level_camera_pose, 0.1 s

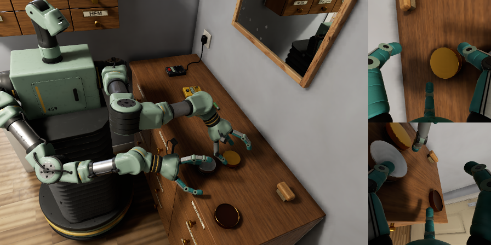R 149 763 530, 99 15 -1, 7 -48 -88, 127, tips 0 -72 147, 62 36 147, -62 36 147. L 283 757 634, 66 70 -26, -64 35 -68, 105, tips 0 61 146, 52 -30 146, -52 -30 147. Camera 836, 8 70 71, 99 -11 0
R537691383599515499507452412127t500500500i500500500m500500500 L571689409566570474436535432105t500500500i500500500m500500500

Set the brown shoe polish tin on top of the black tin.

R537691382599515499507452413129t500497499m500501500 L573695408567570475437535431105
